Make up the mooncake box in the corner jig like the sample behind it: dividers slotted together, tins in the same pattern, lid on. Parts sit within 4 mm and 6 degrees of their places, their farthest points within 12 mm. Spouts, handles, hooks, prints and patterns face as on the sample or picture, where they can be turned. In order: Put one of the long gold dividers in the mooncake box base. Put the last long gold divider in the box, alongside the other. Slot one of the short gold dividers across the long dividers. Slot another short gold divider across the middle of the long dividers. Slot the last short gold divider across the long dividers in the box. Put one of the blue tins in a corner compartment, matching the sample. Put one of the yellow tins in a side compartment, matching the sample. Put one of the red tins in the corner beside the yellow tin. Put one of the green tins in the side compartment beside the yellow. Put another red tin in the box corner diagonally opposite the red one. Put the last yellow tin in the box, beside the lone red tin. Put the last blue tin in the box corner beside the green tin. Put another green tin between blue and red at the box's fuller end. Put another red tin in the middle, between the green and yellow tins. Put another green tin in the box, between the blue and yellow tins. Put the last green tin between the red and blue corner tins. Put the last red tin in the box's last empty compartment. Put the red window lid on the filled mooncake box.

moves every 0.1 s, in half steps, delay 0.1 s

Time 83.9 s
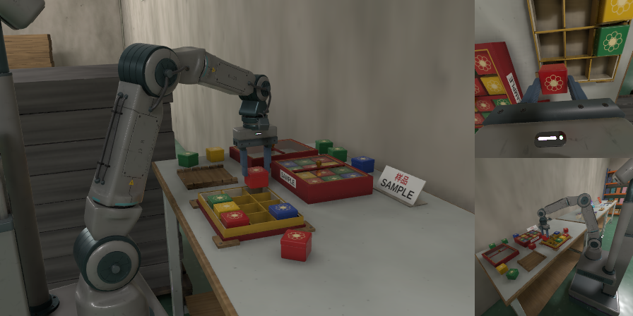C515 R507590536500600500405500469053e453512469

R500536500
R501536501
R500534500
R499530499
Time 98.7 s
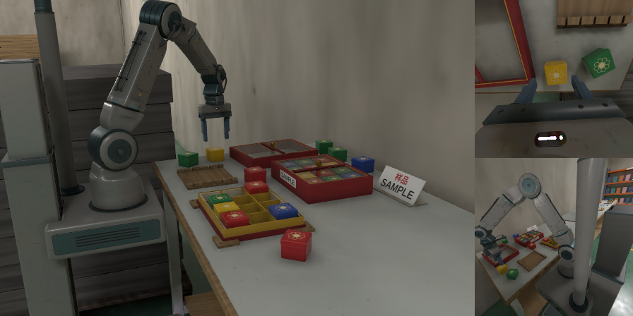C515 R473592642500600499408500461070e444486574

hold
hold
hold
hold
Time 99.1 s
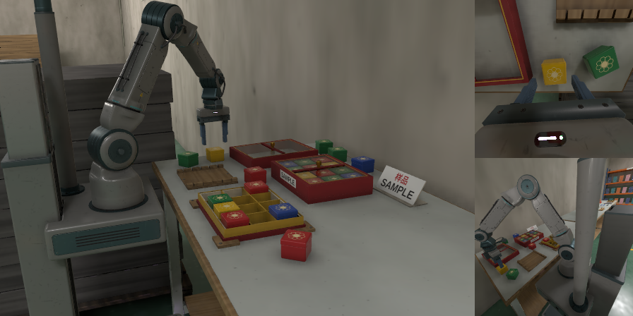C515 R472593642500600500408500461070e444486574

R500514494
R501528492500498500500
R502536493
R501532499
R500524500
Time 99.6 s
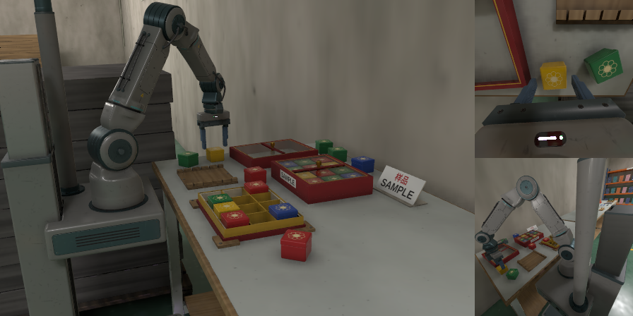C515 R473598641500600500408500460070e446487576

R499514499
hold
hold
hold
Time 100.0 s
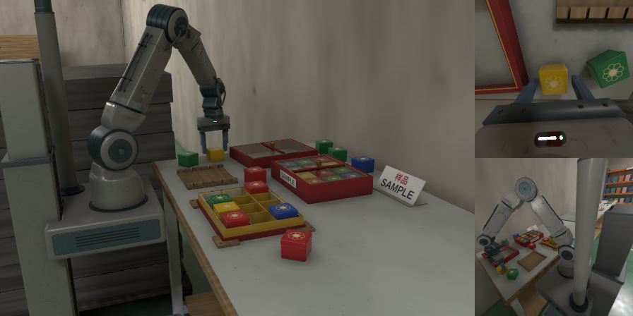C515 R472601641500600500408500460070e447488576

R501498501500500500478
hold
R500500500
hold
R500492494500500500493
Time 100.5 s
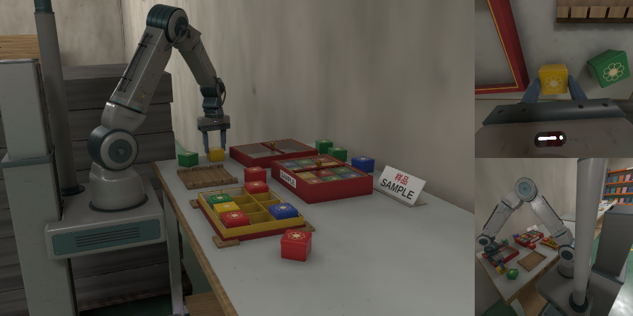C515 R473601641500600500408500460053e447488577

R503480489500500500504
R512470468
R519468437500502500500
R529470410
